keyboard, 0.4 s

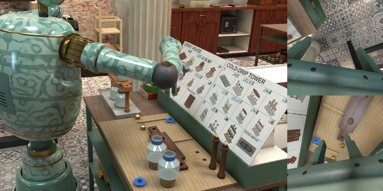R 132 521 1334, 7 100 3, -55 6 -83, 46. L -473 456 1812, 0 100 0, -96 0 30, 110. Base. Camera 1520, 1 37 93, 100 -2 0

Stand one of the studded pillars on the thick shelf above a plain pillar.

R> d52 f9 s77 e12 j2
